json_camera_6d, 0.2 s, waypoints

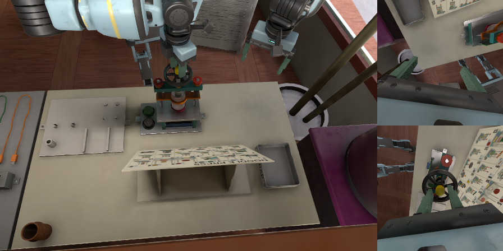R -33 -175 702, -4 44 90, 56 75 -35, 36. L 227 -194 710, -3 44 90, -90 -40 17, 106. Base. Camera 866, 4 -44 -90
{"right": {"position": [-0.033, -0.175, 0.702], "rotation": [0.828, -0.488, 0.276, 0.559, 0.752, -0.348], "gripper": 0.036}, "left": {"position": [0.227, -0.194, 0.710], "rotation": [-0.435, 0.801, -0.411, -0.900, -0.402, 0.168], "gripper": 0.106}, "base": [0.000, 0.000, 0.000]}

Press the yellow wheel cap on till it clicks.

{"right": {"position": [-0.032, -0.183, 0.688], "rotation": [0.823, -0.497, 0.277, 0.567, 0.749, -0.341], "gripper": 0.036}, "left": {"position": [0.227, -0.194, 0.711], "rotation": [-0.434, 0.804, -0.406, -0.900, -0.405, 0.160], "gripper": 0.106}, "base": [0.000, 0.000, 0.000]}
